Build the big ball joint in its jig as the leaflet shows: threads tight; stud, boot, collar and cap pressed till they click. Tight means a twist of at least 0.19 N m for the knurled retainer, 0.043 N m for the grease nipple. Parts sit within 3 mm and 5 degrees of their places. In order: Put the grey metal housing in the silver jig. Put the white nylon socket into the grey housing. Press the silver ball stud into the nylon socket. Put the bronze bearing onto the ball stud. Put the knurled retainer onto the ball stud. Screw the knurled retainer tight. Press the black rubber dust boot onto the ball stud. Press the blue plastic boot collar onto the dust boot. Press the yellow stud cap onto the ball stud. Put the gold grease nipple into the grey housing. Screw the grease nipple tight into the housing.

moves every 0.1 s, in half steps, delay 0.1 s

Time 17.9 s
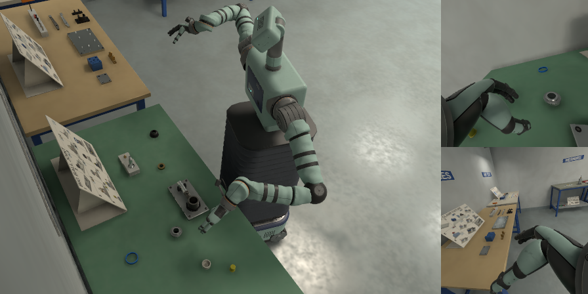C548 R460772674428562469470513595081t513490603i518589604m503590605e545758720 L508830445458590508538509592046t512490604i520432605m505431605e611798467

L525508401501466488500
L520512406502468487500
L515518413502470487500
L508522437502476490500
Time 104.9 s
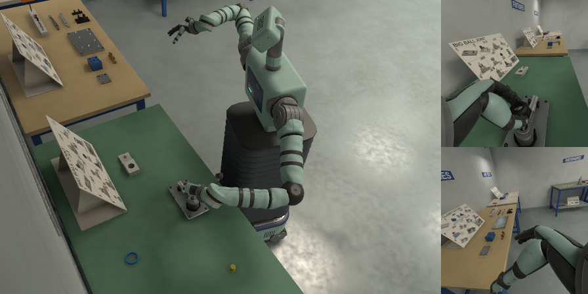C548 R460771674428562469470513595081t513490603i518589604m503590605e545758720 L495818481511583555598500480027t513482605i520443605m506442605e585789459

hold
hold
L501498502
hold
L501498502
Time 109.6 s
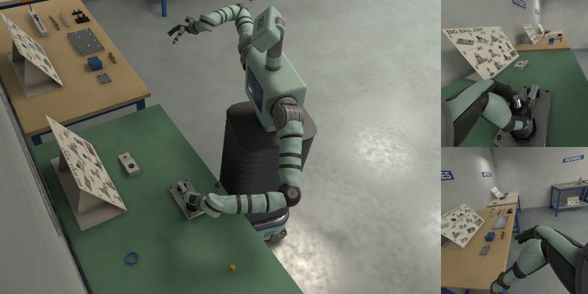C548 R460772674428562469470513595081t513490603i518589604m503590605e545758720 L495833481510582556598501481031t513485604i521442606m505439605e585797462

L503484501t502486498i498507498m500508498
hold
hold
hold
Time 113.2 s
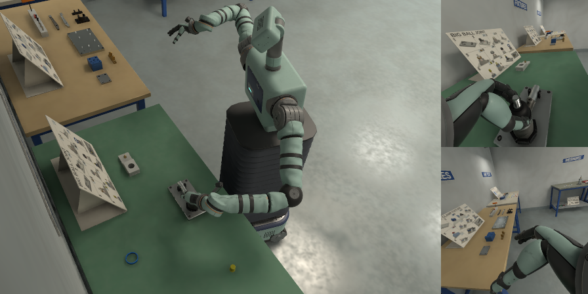C548 R460772674428562469470513595081t513490603i518589604m503590605e545758720 L495833481506583556599504483031t514485604i520442605m505439605e587798463

L503492501
L503496501
Lm500507498
hold
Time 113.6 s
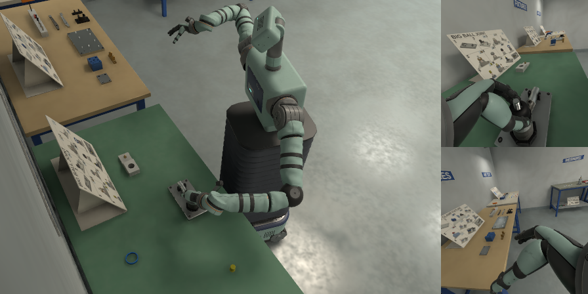C548 R460771674428562469470513595081t513490603i518589604m503590605e545758720 L495831481506583556598504483032t514486605i520442605m505440605e587797462

L502502499501498502500
L502506499500498504500t502485497
L503508501500498504500
L501508502t501488498i499505499m500505499
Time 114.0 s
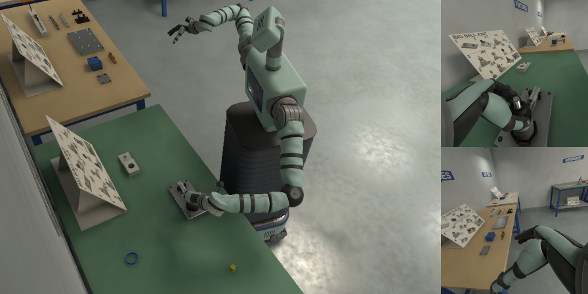C548 R460771674428562469470513595081t513490603i518589604m503590605e545758720 L495832481504583556599506484032t514486605i520442605m505440605e588798463

L501506502t500496500i500502500m500502500
Lt499501500i500499500m500499500
Lt499501500i500499500m500499500
Lt500502500i500498500m500498500
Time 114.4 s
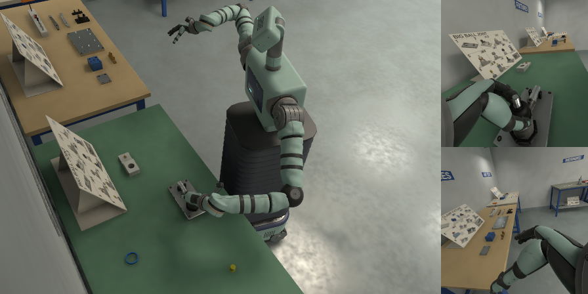C548 R460771674428562469470513595081t513490603i518589604m503590605e545758720 L495833481503583556599507485035t514487605i521441606m506439605e588799463

Lt500502500i500498500m500497500
Lt500505500i500493500m500494500
Lt499503500i499493500
Lt499500500
hold
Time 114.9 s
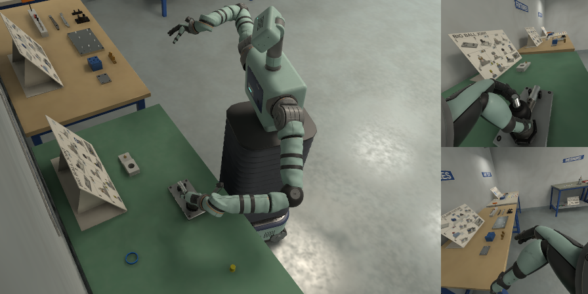C548 R460771674428562469470513595081t513490603i518589604m503590605e545758720 L495834481503583556599507485044t514491605i521435606m506433605e588799463

L503496501498500501500
L503494501487502500500
L504490503474502502500
L503488505470502502500
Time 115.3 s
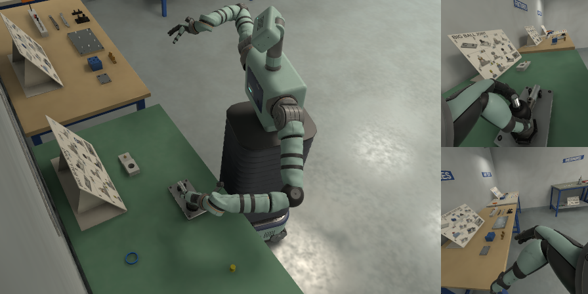C548 R460771674428562469470513595081t513490603i518589604m503590605e545758720 L495833481504585552599506484045t513490605i520432606m506432605e588798463

L504490503471502501500
L504494503482502500500
hold
hold
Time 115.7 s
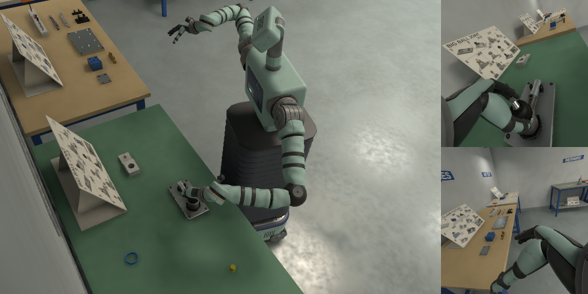C548 R460771674428562469470513595081t513490603i518589604m503590605e545758720 L495832481503594535598503481045t513490605i520432606m506432605e589794461

L502494499t500496500i500503500m500503500
L502492499t500494500i500505500m500505500
Li500505500m500505500
Lt500495500i500506500m500505500
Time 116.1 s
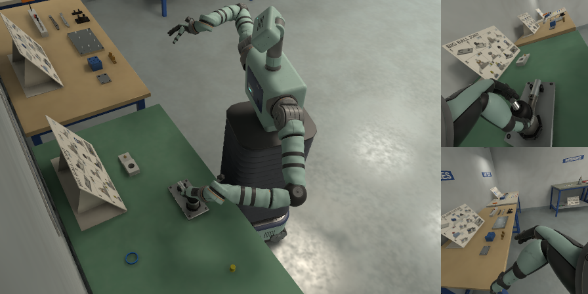C548 R460771674428562469470513595081t513490603i518589604m503590605e545758720 L495832481503594535598503481040t513487605i520435606m506435605e589793461

Lt500495500i500506500m500505500
Lt500500499i500507500m500501500
L501502502t500498499i500502499m500502499
L503506501t500491498i500504498m500505498
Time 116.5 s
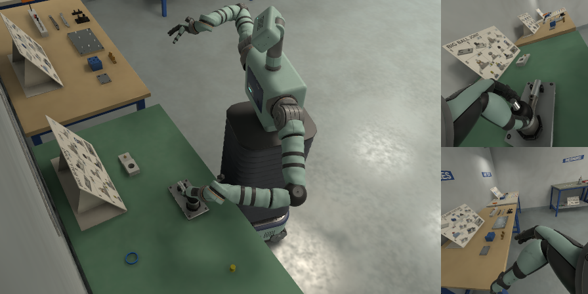C548 R460772674428562469470513595081t513490603i518589604m503590605e545758720 L495832481503594535598503481033t513485605i520441606m506438606e589793461

L503510501t501482497i499507498m500508498
L503512501t501478495i499510498m499510497
L503514501
L502516499
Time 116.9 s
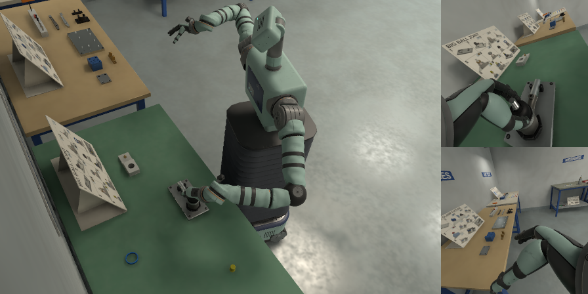C548 R461772674428562469470513595081t513490603i518589604m503590605e545758720 L495832481503594534598504481031t514484604i520441605m506439605e589794461

hold
L502514499
hold
hold
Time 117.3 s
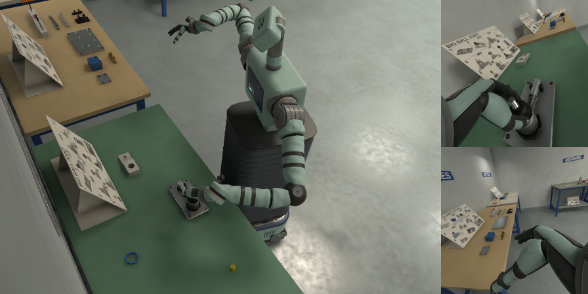C548 R461772675428562469470513595081t513490603i518589604m503590605e545758720 L495833481503594535598504481031t514484604i521441605m505439605e589794461

L502516499
L502518499
hold
hold
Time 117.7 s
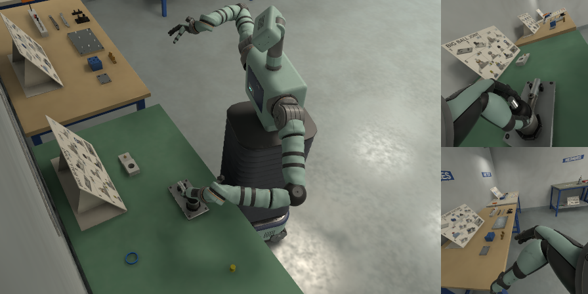C548 R461772675428562469470513595081t513490603i518589604m503590605e545758720 L495833481503594535598504482031t514484605i521441605m505439604e589795461

L502510499
L502506499
L502504499
L503502501t500484496i498508498m500507498
Lt500494499i499503499m500502499
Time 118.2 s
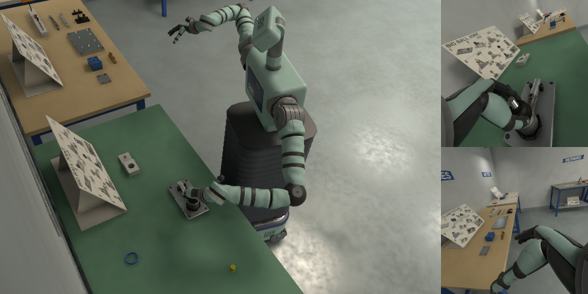C548 R461772674428562469470513595081t513490603i518589604m503590605e545758720 L495833481503594535598504481031t514484605i521441605m505439605e589794461

Lt500501500i500499500m500499500
Lt500501500m500499500
Lt500501500i500498500m500498500
Lt500502500i500498500m500498500
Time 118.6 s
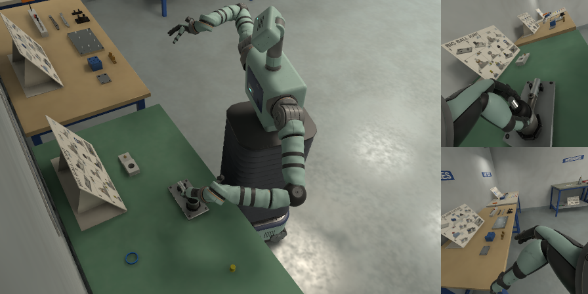C548 R460772674428562469470513595081t513490603i518589604m503590605e545758720 L495834482503594534598504481035t514486605i521440605m505438605e589794461

Lt500505500i500493500m500494500
Lt499507500i500489500m500493501
Lt499505500i499492500
Lt499502500
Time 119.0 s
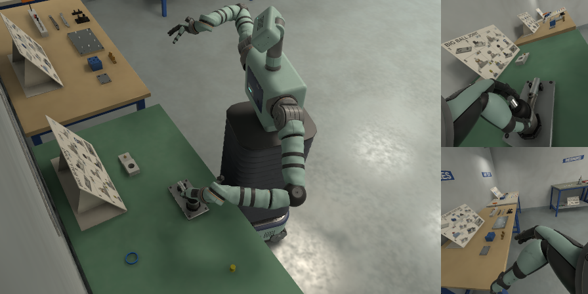C548 R460771674428562469470513595081t513490603i518589604m503590605e545758720 L495834481503594535598503481045t514490605i521433605m505432605e589794461

L502498499
hold
hold
L503476496t500502500i500498500m500497500
L500452491498498501500t500503500i500497500e500482491
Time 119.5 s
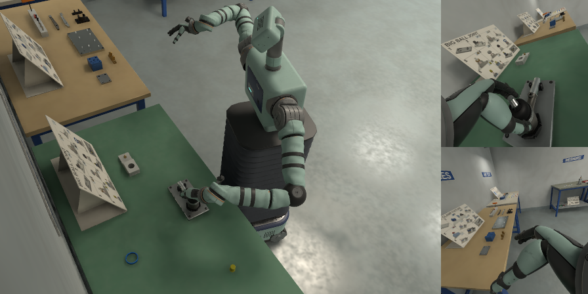C548 R460771674428562469470513595081t513490603i518589604m503590605e545758720 L495834481503594535598503481050t513492605i520429605m505430605e589794461

L494434485495492507500e505474488
L487422480491484514500i500499500e509466486
L472430481490480519500
L456448485489478522500
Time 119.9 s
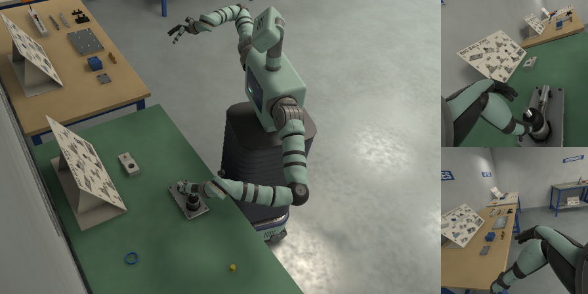C548 R460771674428562469470513595081t513490603i518589604m503590605e545758720 L493821478496595531599508488055t513495605i520427605m505427605e590788459

L439468487489476522500
L428486488490478523500
L423504486491480525500
L425518483490482523500
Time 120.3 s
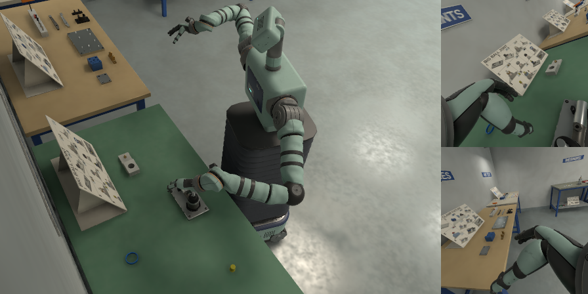C548 R460772674428562469470513595081t513490603i518589604m503590605e545758720 L480813474477595521597523503056t513495605i520427605m505427605e584790459

L449520484492486520500
L476516488496490514500
L492510493497494508500
hold
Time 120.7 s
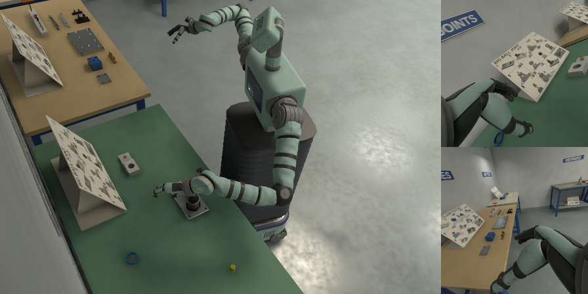C548 R460772674428562469470513595081t513490603i518589604m503590605e545758720 L467817470462592513592537512056t513495605i520427605m505427605e578799464

hold
hold
hold
R503496501 L502496499
Re497506499 L503494501e497508499
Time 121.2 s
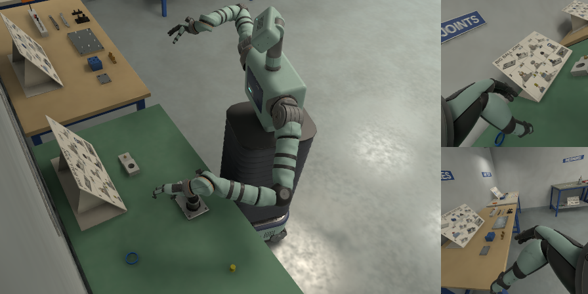C548 R460771674428562469470513595081t513490603i518589604m503590605e545758720 L467818470460591512592538512056t513495605i520427605m505427605e578800465

Re495512498 L503494501e496512497
R502496499e495518498 Le496512493
Re492522497 Le496510488
Re492526497 Le495514487
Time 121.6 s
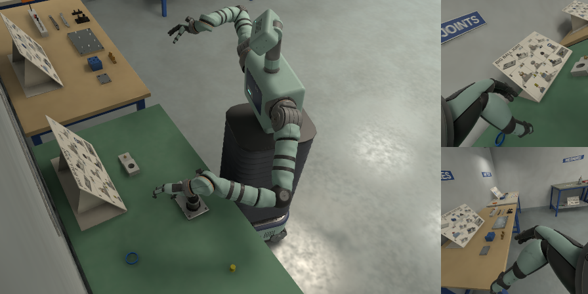C548 R460771674428562469470513595081t513490603i518589604m503590605e545760720 L467818470460591512592538512056t513495605i520427605m505427605e577802464

R503496501e489530497 Le495516487
Re486532496 L502492499e494516485
Re486532496 Le493516483
Re484534495 Le493518483
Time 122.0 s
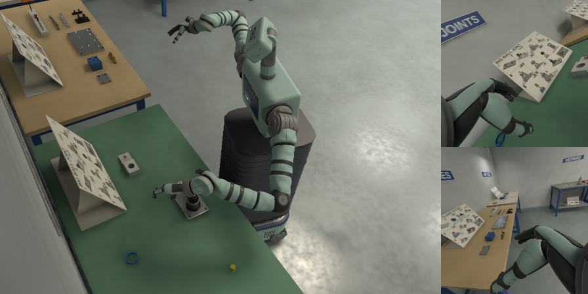C548 R460771674428562469470513595081t513490603i518589604m503590605e543767720 L467817470460591512592538512056t513495605i520427605m505427605e576806461

Re481534494 Le493518483
R503494501e481532494 Le493516483
Re481530494 L503496501e492514484
R503496501e481528494 Le492514484
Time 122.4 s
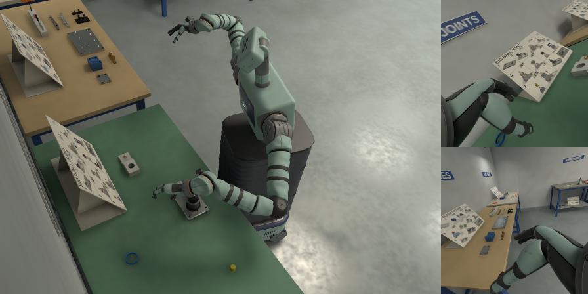C548 R460771674428562469470513595081t513490603i518589604m503590605e539775718 L467817470460591512592538512056t513495605i520427605m505427605e575809457

Re478530493 L503496501e492514484
Re477530492 Le490514485
R502498499e477530492 Le490516485
Re477526492 L503498501e492514489
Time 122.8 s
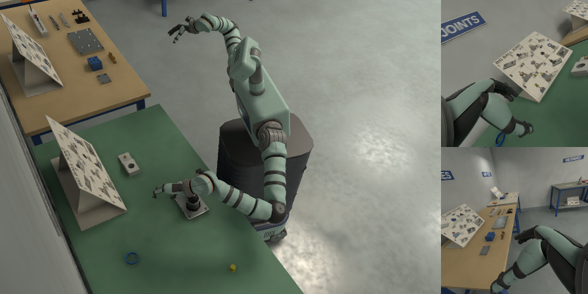C548 R461771674428562469470513594081t513490603i518589604m503590605e535781717 L467817470460591511592538512056t513495605i520427605m505427605e573812453

R501498502e481520494 Le493510490
Re486514494 L503498501e495508494
R503500501e488512495 Le493508495
Re491508496
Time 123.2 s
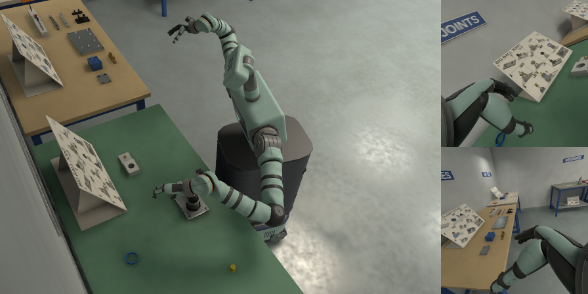C548 R460771674428562469470513595081t513490603i518589604m503590605e531786715 L467818470460591512592538512056t513495605i520427605m505427605e572814451

hold
hold
hold
hold
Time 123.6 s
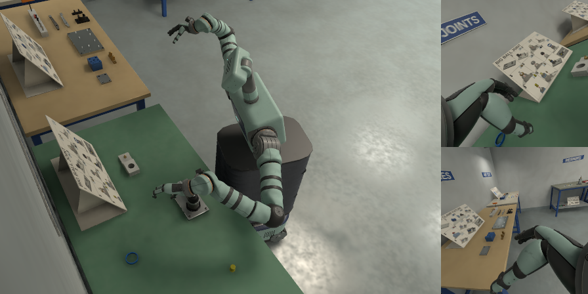C548 R460771674428562469470513595081t513490603i518589604m503590605e530787715 L467817470460591512592538512056t513495605i520427605m505427605e572815451

hold
hold
L493502486500494496500
L482504471501488493500
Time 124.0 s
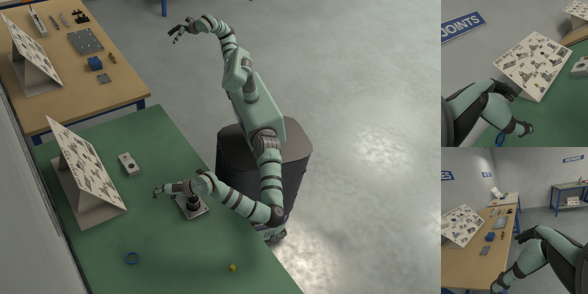C548 R460771674428562469470513595081t513490603i518589604m503590605e530787715 L467818469461591512592538513056t513495605i520427605m505427605e572815451

L469506451501484488500
L456510433501480486500
L449516425501478486500
L448518423501476484500
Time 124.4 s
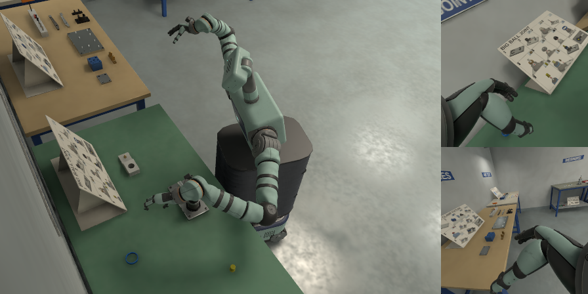C548 R460771674428562469470513595081t513490603i518589604m503590605e530787715 L459820457469595508592528526056t513495605i520427605m505427605e565812450

L448520423500474482500
L447522424500474482500
L448528423499476480500
L454532425495476478500
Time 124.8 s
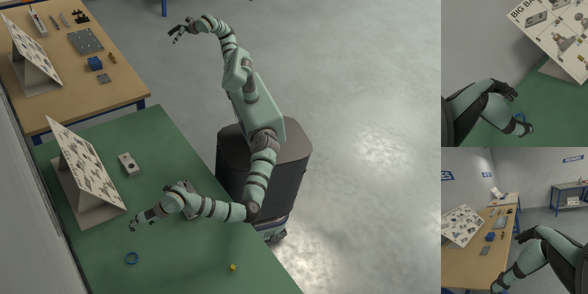C548 R460771674428562469470513595081t513490603i518589604m503590605e530788715 L447826439481598505589515543056t513495605i520427605m505427605e548812453

L462536427493478479500
L472540433492482481500
L484538457494486485500
L494530476495490491500
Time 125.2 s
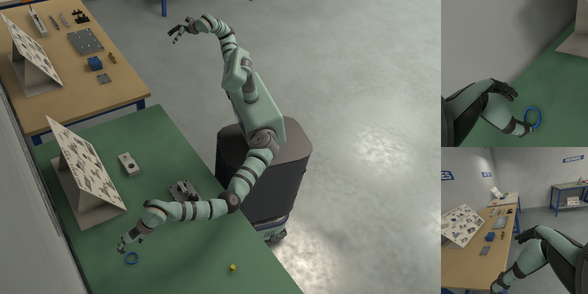C548 R460772674428562469470513595081t513490603i518589604m503590605e530788715 L440835424497600502584501555056t513495605i520427605m505427605e530809461

L499516489
L502504499497498499500
hold
hold
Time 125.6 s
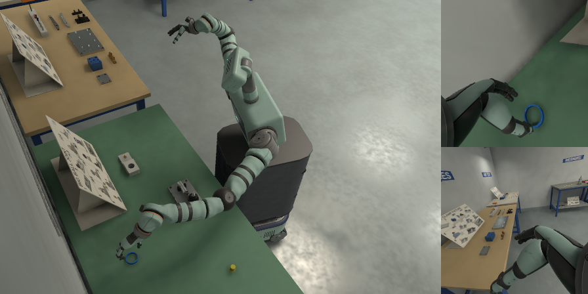C548 R460772674428562469470513595081t513490603i518589604m503590605e530788715 L440838422500600500582500558056t513495605i520427605m505427605e525809463

L503518501
L503538501
L502544499
L503542501
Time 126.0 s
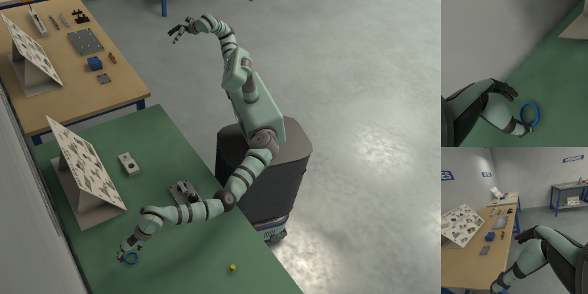C548 R460772674428562469470513595081t513490603i518589604m503590605e530788715 L439844422500600500582500558056t513495605i520427605m505427605e526811463

L504534503
L503524501
L503512501
hold
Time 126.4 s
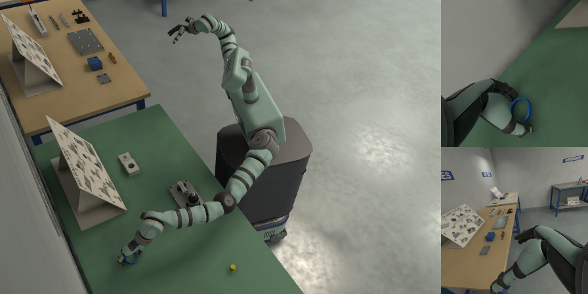C548 R460772674428562469470513595081t513490603i518589604m503590605e530788715 L439851422500600500582500558055t513495605i520427605m505427605e526815464

Lm501499500
hold
Lt499498500i500503500m501503500
Lt499495500i500505500m500505500
hold
Li500505500m500505500
